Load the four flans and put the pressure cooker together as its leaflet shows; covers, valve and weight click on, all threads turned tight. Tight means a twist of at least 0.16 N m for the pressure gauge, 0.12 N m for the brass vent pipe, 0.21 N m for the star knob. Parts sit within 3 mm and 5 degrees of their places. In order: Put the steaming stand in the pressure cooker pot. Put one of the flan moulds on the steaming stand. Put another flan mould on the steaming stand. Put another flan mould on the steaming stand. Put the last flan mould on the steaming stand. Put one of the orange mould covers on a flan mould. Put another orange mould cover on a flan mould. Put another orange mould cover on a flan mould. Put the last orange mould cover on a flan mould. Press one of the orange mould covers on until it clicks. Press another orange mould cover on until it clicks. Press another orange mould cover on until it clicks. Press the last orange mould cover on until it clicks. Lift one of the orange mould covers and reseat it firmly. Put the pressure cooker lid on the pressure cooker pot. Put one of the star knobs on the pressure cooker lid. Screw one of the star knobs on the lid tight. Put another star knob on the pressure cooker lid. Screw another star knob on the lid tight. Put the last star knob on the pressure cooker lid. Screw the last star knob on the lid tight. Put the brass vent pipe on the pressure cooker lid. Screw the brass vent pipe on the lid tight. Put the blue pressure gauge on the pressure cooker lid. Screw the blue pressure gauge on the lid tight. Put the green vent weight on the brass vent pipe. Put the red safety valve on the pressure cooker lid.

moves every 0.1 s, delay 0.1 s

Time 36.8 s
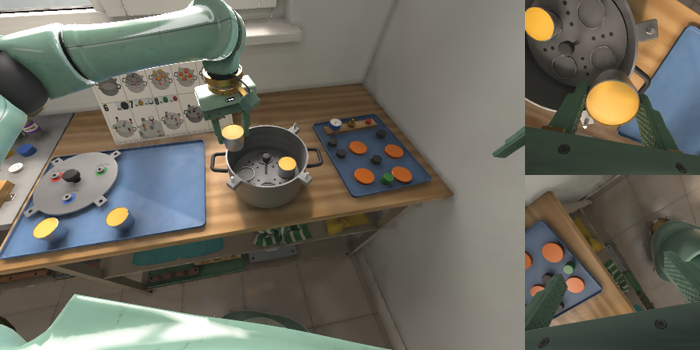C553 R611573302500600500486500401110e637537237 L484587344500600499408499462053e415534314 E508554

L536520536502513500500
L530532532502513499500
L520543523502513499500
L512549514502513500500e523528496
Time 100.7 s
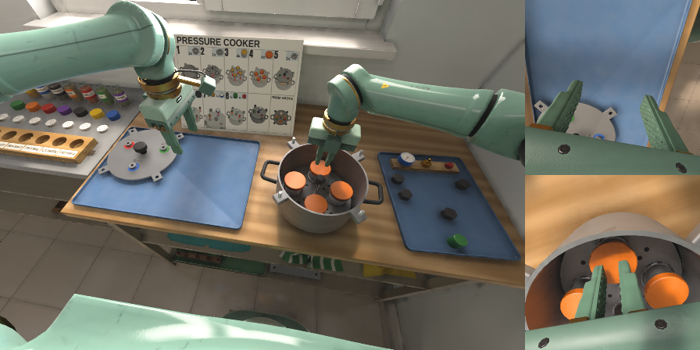C553 R543611343500600499597500475031e593543294 L454589340500600500474500403066e392533301 E508554

hold
hold
R500500499
R500506498
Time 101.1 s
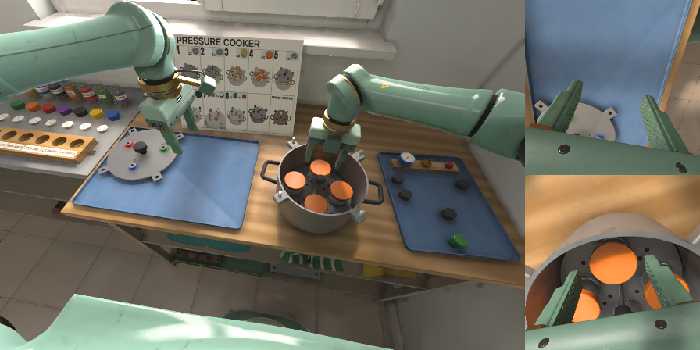C553 R543611344500600499597500475071e593543294 L454589340500600500474500403066e392533301 E508554

R501512498
R501515499
R500513500
R500507500
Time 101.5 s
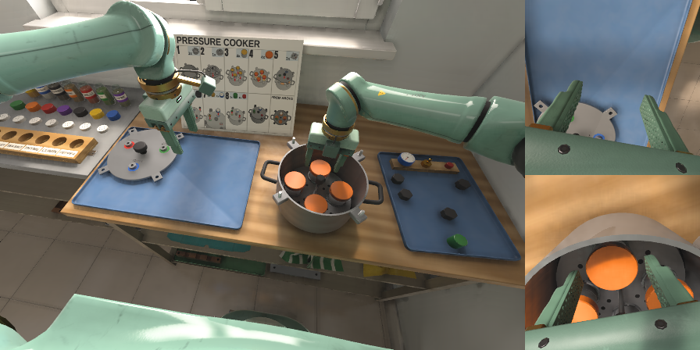C553 R543615343500600499597500475071e593545293 L454589340500600500474500403066e392533301 E508554

R500502499
hold
hold
R500499500501501500460
